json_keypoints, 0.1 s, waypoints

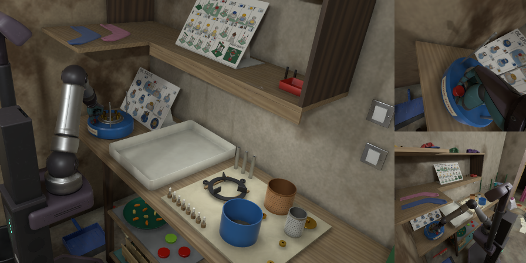R 427 491 86, 0 0 -100, 70 71 0, 11, tips 9 28 124, 18 65 125, 7 44 66, -10 40 59, -21 40 54. Base. Camera -364 -1188 1008, 61 64 -46, 75 -65 9
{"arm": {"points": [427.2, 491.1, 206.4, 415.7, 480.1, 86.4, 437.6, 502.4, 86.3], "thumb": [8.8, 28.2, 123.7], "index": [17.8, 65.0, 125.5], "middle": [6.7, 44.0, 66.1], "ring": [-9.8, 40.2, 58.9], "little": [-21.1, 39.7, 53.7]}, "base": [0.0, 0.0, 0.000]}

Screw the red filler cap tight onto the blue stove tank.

{"arm": {"points": [426.6, 491.7, 206.5, 419.6, 484.1, 86.5, 432.5, 499.4, 86.5], "thumb": [21.3, 57.1, 112.8], "index": [20.4, 36.6, 113.6], "middle": [6.7, 45.0, 62.6], "ring": [-9.8, 41.7, 56.7], "little": [-21.0, 40.3, 52.1]}, "base": [-0.5, -0.6, 0.000]}
